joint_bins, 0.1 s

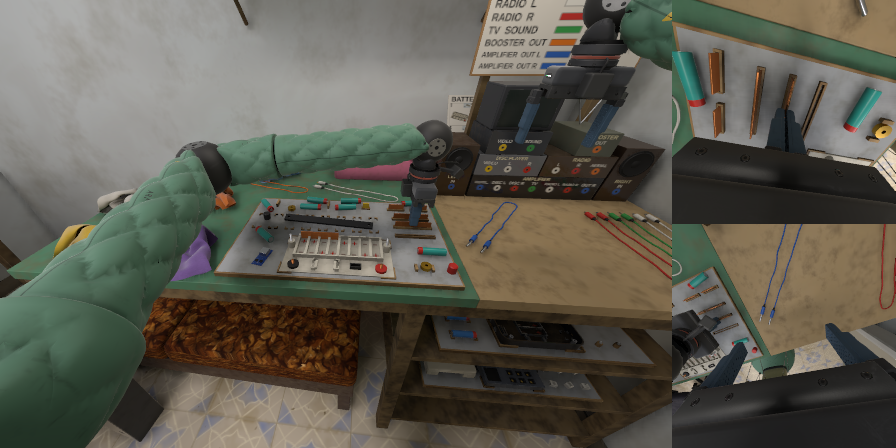R joints 100 52 -70 102 -78 115 -126, 728 -306 1087, 0 0 -100, 0 -100 0, 110. L joints 92 22 -84 101 92 -96 -4, 727 -73 860, 0 1 -100, -99 -12 0, 1. Torso joints 455. Base. Camera 149 15 1231, 80 17 -57, 21 -98 0

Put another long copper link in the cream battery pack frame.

128 128 128 128 128 128 128 255 129 128 129 128 129 127 128 1 128 128 128 128
